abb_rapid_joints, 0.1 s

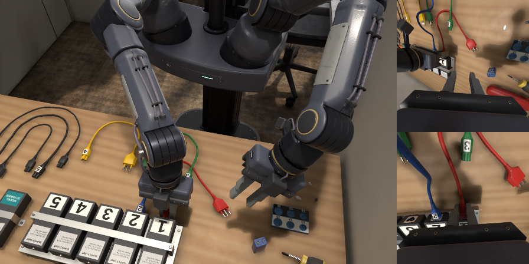R joints -23 88 27 37 -53 67 38, 607 148 36, 15 3 -99, -20 98 0, 15. L joints 28 34 10 87 7 45 -13, 555 306 154, 30 -41 -86, -17 87 -47, 31. Torso joints 538. Camera 865 348 739, -57 -26 -78, -42 91 0
T_ROB_R: MoveAbsJ [-23.0,88.0,27.1,36.9,-52.9,66.7,37.8], vmax, fine, tool0;
T_ROB_R: g_MoveTo 14.9;
T_ROB_L: MoveAbsJ [27.6,34.2,10.0,86.7,7.1,45.2,-13.4], vmax, fine, tool0;
T_ROB_L: g_MoveTo 30.9;
Set_torso [537.7];

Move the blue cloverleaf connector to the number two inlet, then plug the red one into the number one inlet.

T_ROB_R: MoveAbsJ [-23.6,90.0,27.3,32.4,-52.7,67.6,35.6], vmax, fine, tool0;
T_ROB_R: g_MoveTo 0.3;
T_ROB_L: MoveAbsJ [27.6,34.4,9.9,86.3,7.1,45.3,-13.4], vmax, fine, tool0;
